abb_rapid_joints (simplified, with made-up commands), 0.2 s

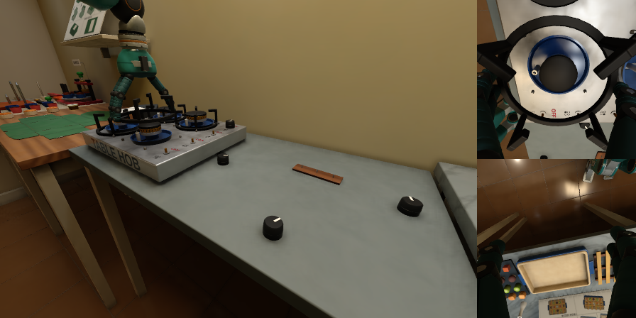R joints -15 89 56 125 -70 115 125, 237 -434 274, 0 0 -100, 0 100 0, 126, tips 0 -75 146, 12 74 147, -12 74 147. L joints 72 106 -80 85 -72 75 -1, 361 611 132, -2 0 -100, 99 10 -2, 126, tips 0 80 143, 12 -78 144, -12 -78 144. Torso joints 477. Base. Head 45 26. Camera 173 66 241, 63 64 -44, 71 -71 0
T_ROB_R: MoveAbsJ [-15.3,89.0,56.1,125.4,-69.9,114.9,125.3], v10, fine, tool0;
T_ROB_R: g_MoveTo 126.1;
T_ROB_R: Set_thumb [0.0,-74.9,145.6];
T_ROB_R: Set_index [11.5,73.7,146.7];
T_ROB_R: Set_middle [-11.5,73.7,146.7];
T_ROB_L: MoveAbsJ [71.6,105.8,-80.2,84.6,-71.7,74.5,-0.9], v10, fine, tool0;
T_ROB_L: g_MoveTo 126.1;
T_ROB_L: Set_thumb [0.0,79.7,142.9];
T_ROB_L: Set_index [11.5,-78.3,144.3];
T_ROB_L: Set_middle [-11.5,-78.5,144.0];
Set_torso [476.8];
Set_base [0.0,0.0,0.0];
Set_head [45.1,26.0];

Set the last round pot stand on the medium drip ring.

T_ROB_R: MoveAbsJ [-15.3,88.8,56.3,125.5,-69.9,115.1,125.3], v10, fine, tool0;
T_ROB_L: MoveAbsJ [71.6,105.9,-80.2,84.8,-71.7,74.7,-0.8], v30, fine, tool0;
T_ROB_L: Set_thumb [0.0,61.5,148.9];
T_ROB_L: Set_index [11.5,-63.9,149.5];
T_ROB_L: Set_middle [-11.5,-64.2,149.1];
Set_base [1.1,0.2,-0.1];
Set_head [44.9,25.9];
